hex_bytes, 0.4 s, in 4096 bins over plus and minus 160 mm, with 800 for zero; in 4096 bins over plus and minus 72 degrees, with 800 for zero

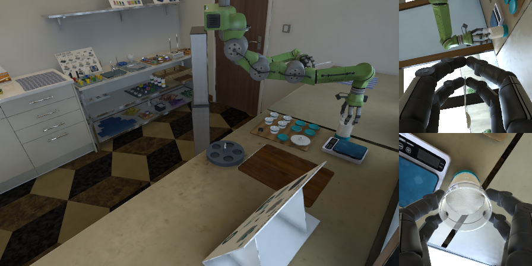R 762 637 1082, 0 100 0, 24 0 97, 56, tips 19 -36 147, 18 36 146, -18 36 146, -18 -37 147. L 714 488 1535, 6 5 -100, 21 98 6, 0, tips 18 7 146, 18 -6 146, -18 -7 146, -18 7 146. Base. Camera 759, -2 54 84, 100 5 0

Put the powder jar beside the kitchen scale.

7FD7FC8058008008008128027A480280086980580086A805800787804800800800800800800FFF800800800800800800800800800800800800800800800
